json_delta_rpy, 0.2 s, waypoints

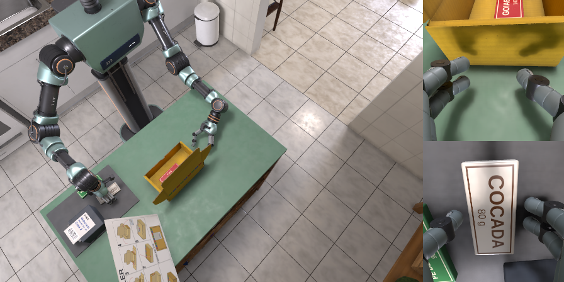R 433 -498 27, 0 0 -100, 99 -14 0, 65, tips 0 -42 145, 12 41 146, -12 41 146. L 614 -38 45, 12 -85 -52, -99 -4 -16, 50, tips 0 34 146, 12 -33 146, -12 -34 147. Base. Camera 1003 -370 1251, -27 30 -91, 76 65 -1

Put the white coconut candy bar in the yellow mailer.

{"right": {"position": {"x": -0.2, "y": 0.6, "z": -0.5}, "grip": 0.34, "thumb": {"thumb_x": 0.0, "thumb_y": 12.2, "thumb_z": 0.0}, "index": {"index_x": 0.0, "index_y": -12.1, "index_z": 0.0}, "middle": {"middle_x": 0.0, "middle_y": -12.1, "middle_z": 0.0}}, "left": {"position": {"x": -0.1, "y": -0.1, "z": 0.2}, "thumb": {"thumb_x": 0.0, "thumb_y": -0.1, "thumb_z": 0.3}, "index": {"index_x": 0.0, "index_y": 0.2, "index_z": 0.0}, "middle": {"middle_x": 0.0, "middle_y": -0.3, "middle_z": 0.1}}, "base": {"forward": 0.0, "left": -0.1, "turn_left": 0.0}}
